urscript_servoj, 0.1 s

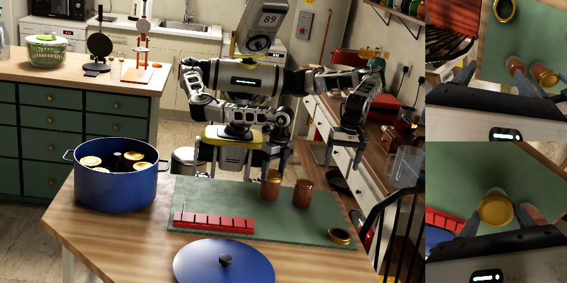R joints 80 -8 -77 65 75 -98 31, 450 104 121, 0 0 -100, -64 77 0, 71. L joints 121 49 -123 86 -70 84 30, 493 312 204, 0 0 -100, 0 -100 0, 83. Torso joints 447. Base. Camera 1859 -167 817, -92 4 -39, -1 99 12
servoj([1.3962, -0.1475, -1.3480, 1.1275, 1.3074, -1.7186, 0.5463]) # right
rq_move(90) # right
servoj([2.1122, 0.8613, -2.1418, 1.4947, -1.2173, 1.4579, 0.5172]) # left
rq_move(63) # left
set_torso([0.447])
set_base([0.000, 0.000, 0.0000])

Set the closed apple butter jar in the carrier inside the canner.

servoj([1.4375, -0.0799, -1.3005, 1.1937, 1.3413, -1.7809, 0.5503]) # right
rq_move(109) # right
servoj([2.1127, 0.8615, -2.1419, 1.4966, -1.2178, 1.4574, 0.5188]) # left
set_base([0.000, 0.000, -0.0001])
